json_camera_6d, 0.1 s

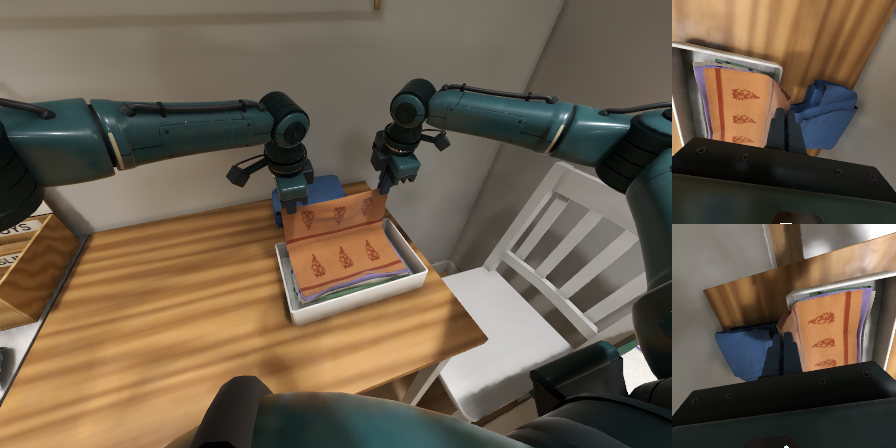R 111 -85 599, -8 54 84, 32 81 -50, 2. L -96 -37 546, -9 54 84, -31 -82 49, 2. Base. Head -18 42. Camera 1297, 0 -74 -67
{"right": {"position": [0.111, -0.085, 0.599], "rotation": [0.946, -0.223, 0.237, 0.315, 0.809, -0.496], "gripper": 0.002}, "left": {"position": [-0.096, -0.037, 0.546], "rotation": [-0.947, 0.213, -0.240, -0.308, -0.815, 0.491], "gripper": 0.002}, "base": [0.000, 0.000, 0.000], "head": [-0.315, 0.732]}

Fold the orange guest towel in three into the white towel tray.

{"right": {"position": [0.111, -0.085, 0.599], "rotation": [0.946, -0.223, 0.237, 0.315, 0.809, -0.496], "gripper": 0.000}, "left": {"position": [-0.096, -0.037, 0.546], "rotation": [-0.947, 0.213, -0.240, -0.308, -0.815, 0.492], "gripper": 0.000}, "base": [0.000, 0.000, 0.000], "head": [-0.314, 0.732]}
